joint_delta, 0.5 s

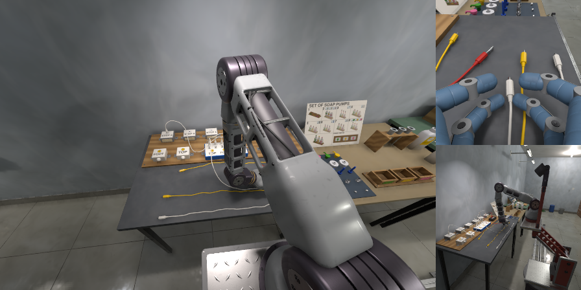R joints -12 64 129 -91 59 -76, 592 -139 47, 9 -86 -50, -99 -11 0, 22, tips 18 -19 131, 18 19 130, -18 13 147, -18 -13 146. Torso joints 517. Base. Head -6 45. Camera 231 182 692, 71 -7 -70, -10 -100 0

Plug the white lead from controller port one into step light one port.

R513530493462507526501t500500500i500500500m500500500r500500500 B500500500 E500500
